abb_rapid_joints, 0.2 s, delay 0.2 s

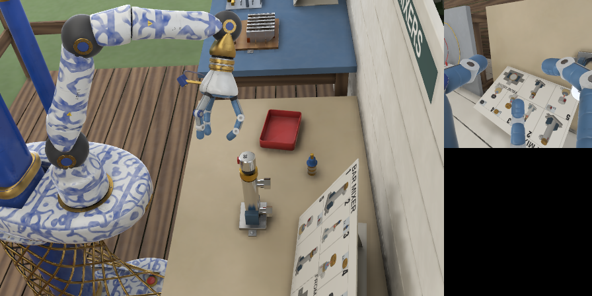R joints -25 17 0 87 -31 95 -39, 459 46 402, -6 -59 -81, 38 73 -56, 68, tips 0 -48 147, 34 20 146, -34 20 146. Torso joints 538. Base. Camera 800 -828 1227, -26 68 -68, 96 25 -11
MoveAbsJ [-24.9,17.1,0.0,87.1,-30.6,95.4,-38.9], vmax, fine, tool0;
g_MoveTo 68.4;
Set_thumb [0.0,-47.9,146.6];
Set_index [34.1,19.6,145.7];
Set_middle [-34.1,19.7,145.7];
Set_torso [538.4];
Set_base [0.0,0.0,0.0];

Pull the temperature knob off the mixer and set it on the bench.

MoveAbsJ [-23.6,19.9,-4.3,81.3,-16.7,90.6,-4.0], vmax, fine, tool0;
g_MoveTo 75.9;
Set_thumb [0.0,-46.3,147.0];
Set_index [39.6,22.7,147.0];
Set_middle [-39.7,22.7,147.0];
Set_base [0.2,0.1,0.0];
